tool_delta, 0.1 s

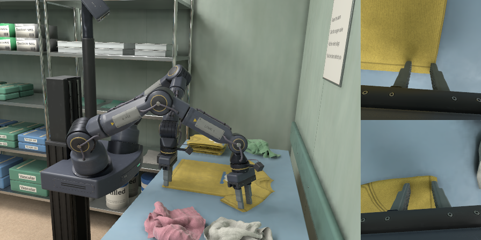R 253 549 993, 17 97 -17, -73 1 -68, 40. L -36 549 1161, 0 100 0, -27 0 -96, 35. Base. Camera 1409, 1 24 97, 100 -3 0

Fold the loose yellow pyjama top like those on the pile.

R500501502 L500500502 B500500500
